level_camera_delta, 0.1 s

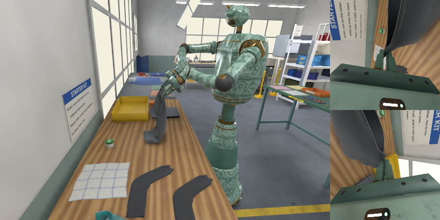R -10 329 1363, -70 71 -7, -71 -71 -5, 4. L 11 334 1159, -70 71 -5, 71 70 5, 9. Base. Camera 1518, 1 36 93, 100 -2 0

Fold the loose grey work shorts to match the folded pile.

R501501500500500500497 L501501500500500500496 B500500500
